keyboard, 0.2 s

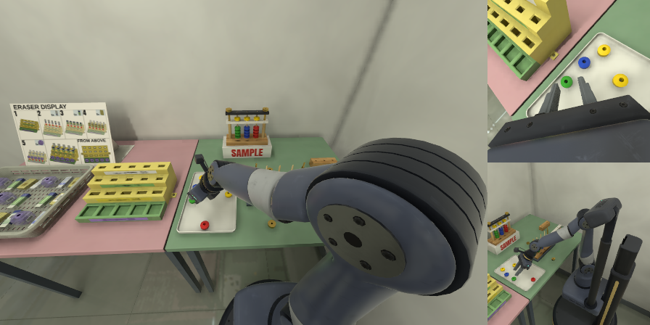R -173 474 384, -54 77 34, 54 0 84, 38. Base. Camera 539, 0 65 76, 100 0 0

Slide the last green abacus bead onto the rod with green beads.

> a16 f1 w3 q3
